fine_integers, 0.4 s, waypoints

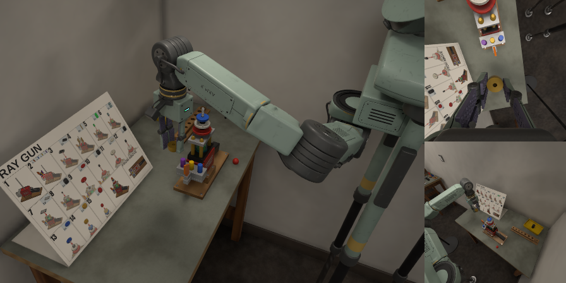R 624 278 1025, 0 0 -100, -99 16 0, 30. Base. Camera 244 870 1571, 33 -72 -61, -89 -45 6
62362,27766,102478,-20350,23899,49,2995,0,0,0

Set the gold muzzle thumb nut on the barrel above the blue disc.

62419,20209,108195,-26207,17299,69,2384,-12,23,2
